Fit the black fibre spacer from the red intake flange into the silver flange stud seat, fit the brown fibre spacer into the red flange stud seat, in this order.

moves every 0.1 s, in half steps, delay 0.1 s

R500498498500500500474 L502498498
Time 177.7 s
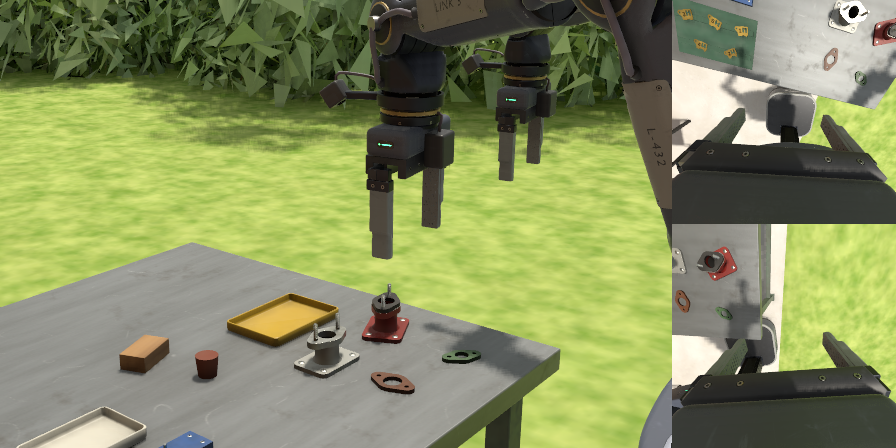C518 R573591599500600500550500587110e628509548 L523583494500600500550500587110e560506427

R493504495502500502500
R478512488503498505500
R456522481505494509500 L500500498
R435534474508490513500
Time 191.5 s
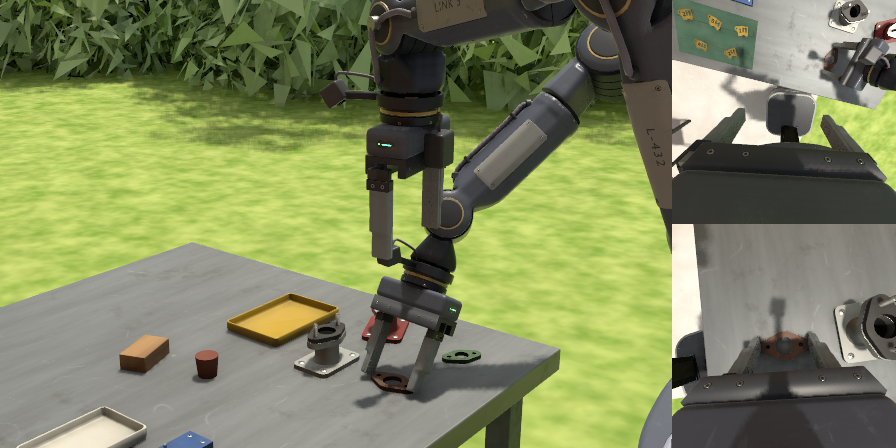C518 R521646535465586464428500569069e599544572 L523583494500600500550500587110e560506427

R501436508500528500500
R499432518500532500500
R500438526502534500500
R500448538500536500500
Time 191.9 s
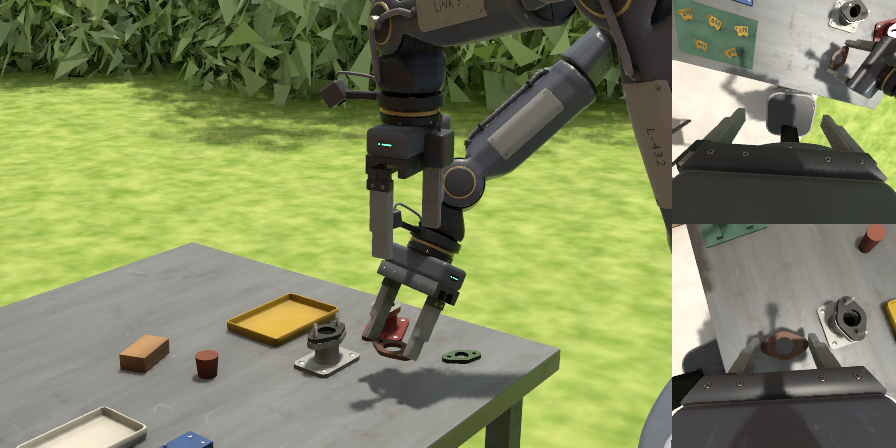C518 R521633537459586471442500581069e604533567 L523583494500600500550500587110e560506427

R501460547500534500500
R499474557500534500500
R501486561500534500500
R500494563502534500500
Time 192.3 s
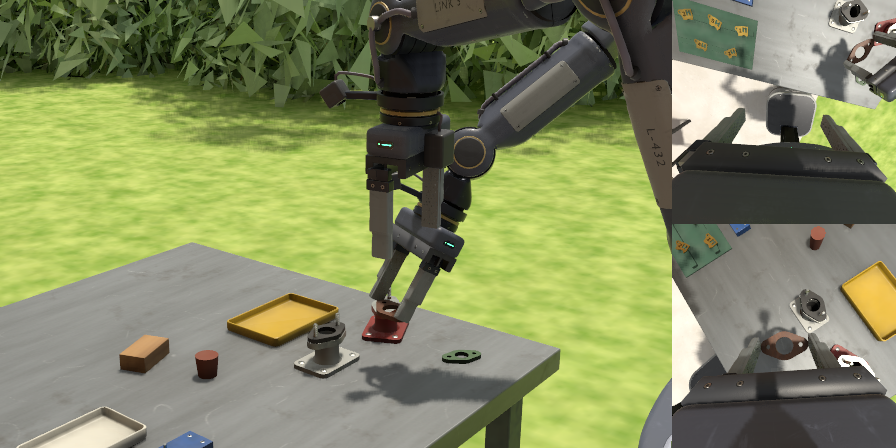C518 R521625547453587482465500594069e609524561 L523583494500600500550500587110e560506427

R501498561502534500500
R500498563500534500500
R502498565500534500500
R502500567502536500500
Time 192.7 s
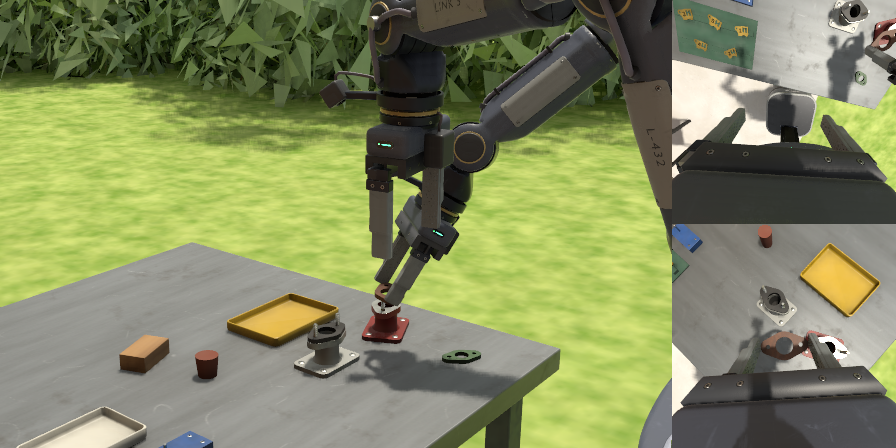C518 R520624561450587495490500599069e609522558 L523583494500600500550500587110e560506427

R502502567502536500500
R502508563500530500500
R501514557500526500500
R502520537500520500500
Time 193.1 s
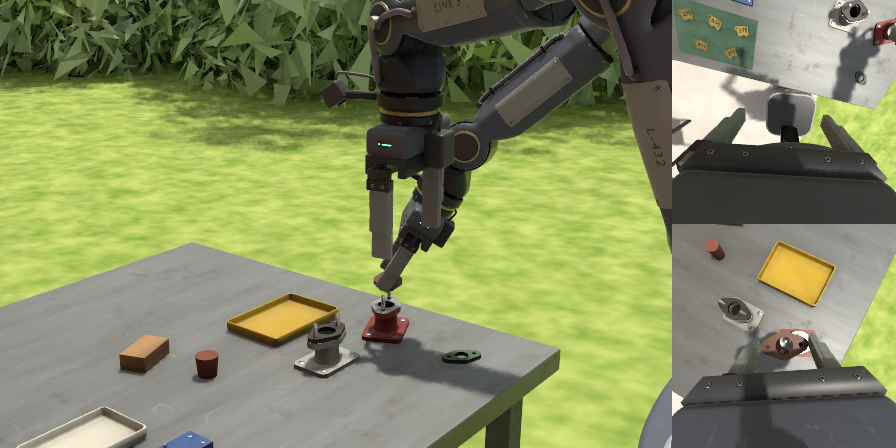C518 R521625575451587507515500599069e607522556 L523583494500600500550500587110e560506427

R502518512502512500500
R502510500
hold
hold
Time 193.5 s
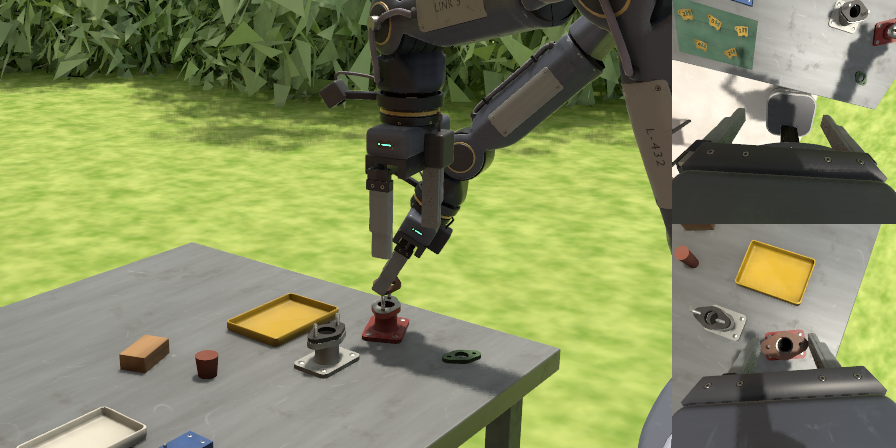C518 R521629580452587513525499597069e603523555 L523583494500600500550500587110e560506427

hold
R500502498
R500504498
R500504498
R502504500
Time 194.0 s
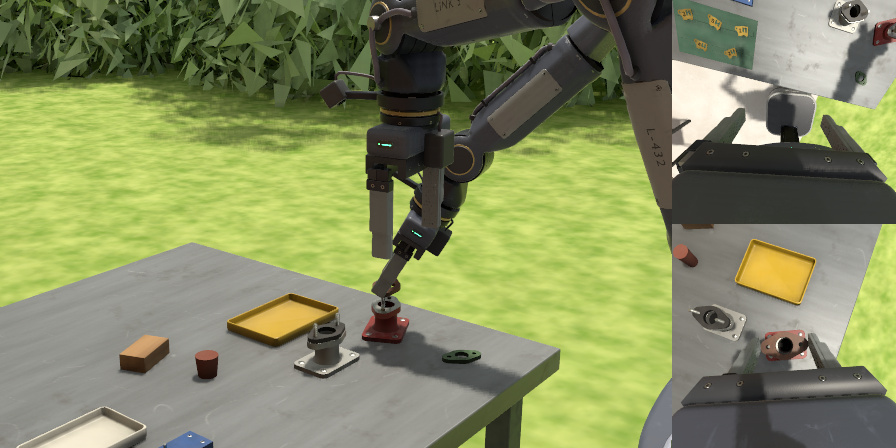C518 R521629580452587513524499597069e603524555 L523583494500600500550500587110e560506427

R502506500
R502506498
R502504498
hold
